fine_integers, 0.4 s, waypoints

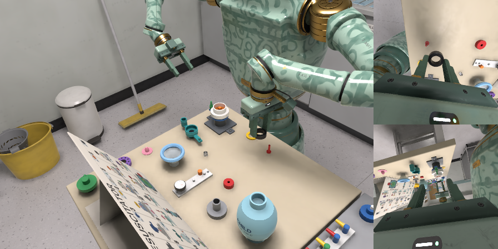R 334 -153 145, 0 84 -54, -100 0 1, 54. L 343 241 104, 0 -1 -100, 99 -12 0, 37. Base. Camera 881 707 712, -41 -66 -63, -80 59 -10
33428,-15302,14468,-16110,16205,8873,5421,34267,24082,10425,23510,20754,-74,3661,0,0,0

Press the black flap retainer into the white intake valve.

33433,-15336,14467,-16100,16195,8882,5421,33450,9408,12317,23300,21077,-134,3175,-1,8,2
